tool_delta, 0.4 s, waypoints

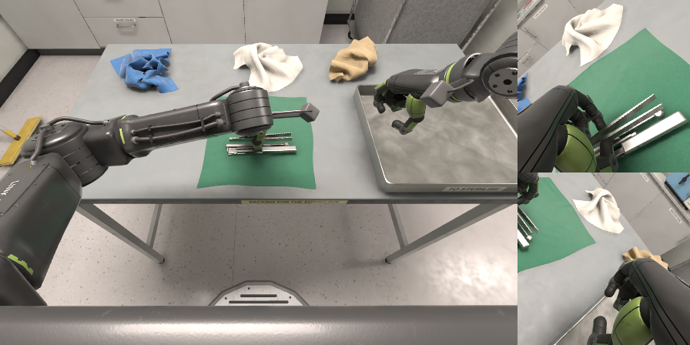R 264 383 365, 0 100 1, -42 -1 91, 16, tips 17 25 106, 17 69 108, 6 43 74, -10 41 66, -21 40 59. L -5 477 391, 0 100 0, 6 0 -100, 5, tips 18 -31 107, 19 -56 108, 7 -45 63, -10 -42 56, -22 -42 51. Base. Head 0 58. Camera 1325, 0 85 53, 100 0 0

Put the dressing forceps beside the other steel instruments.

R500500500500500500501t500499500i500501499m500500500l500500500 L502501516501501499495t499497498i501506497m500500500r499500500l501501501 B500500500
